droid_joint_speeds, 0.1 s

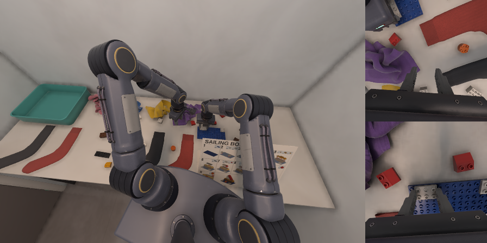R joints -26 77 -4 70 -21 44 27, 522 49 30, 0 0 -100, 25 -97 0, 41. L joints 2 38 3 109 -36 39 -73, 443 201 142, 0 0 -100, -98 22 0, 38. Torso joints 588. Base. Head 20 57. Camera 40 26 809, 51 19 -84, 35 -94 0

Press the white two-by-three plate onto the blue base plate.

[0.03, 0.12, -0.01, -0.06, -0.01, -0.06, 0.00, 0.72, 0.00, 0.01, 0.00, -0.01, 0.00, 0.01, 0.00, 0.66, 0.000, 0.000, 0.000, 0.00, 0.00, 0.00]
